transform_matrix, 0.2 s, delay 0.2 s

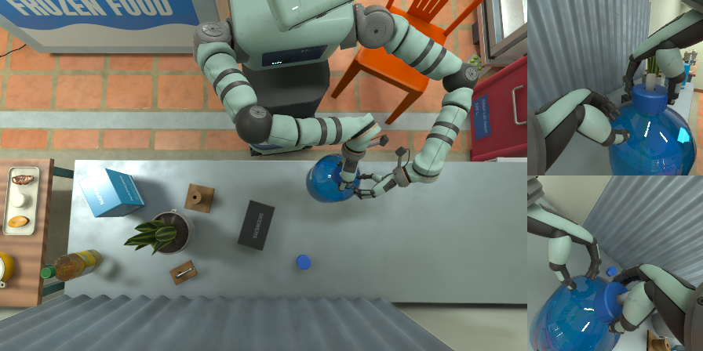R 493 112 974, 1 0 -100, 94 -34 1, 47, tips -8 10 101, 21 66 105, 6 71 105. L 520 160 943, -34 -63 -70, -79 59 -15, 26, tips 13 -20 105, 18 -59 106, 4 -59 105. Base. Camera 574 -143 1941, -12 1 -99, 14 99 -1
right matrix: 0.344 0.939 0.013 0.493 0.939 -0.344 -0.002 0.112 0.003 0.013 -1.000 0.974; gripper: 0.047; thumb: -0.008 0.010 0.101; index: 0.021 0.066 0.105; middle: 0.006 0.071 0.105
left matrix: -0.506 -0.793 -0.338 0.520 -0.503 0.590 -0.632 0.160 0.701 -0.150 -0.698 0.943; gripper: 0.026; thumb: 0.013 -0.020 0.105; index: 0.018 -0.059 0.106; middle: 0.004 -0.059 0.105
base: 0.000 0.000 0.000

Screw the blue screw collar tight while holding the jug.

right matrix: 0.311 0.950 0.013 0.495 0.950 -0.311 0.005 0.112 0.009 0.011 -1.000 0.973; gripper: 0.033; thumb: 0.013 0.049 0.092; index: 0.017 0.042 0.099; middle: 0.004 0.056 0.102
left matrix: -0.506 -0.793 -0.339 0.521 -0.502 0.590 -0.633 0.160 0.702 -0.150 -0.696 0.942; gripper: 0.025; thumb: 0.013 -0.019 0.105; middle: 0.003 -0.055 0.105
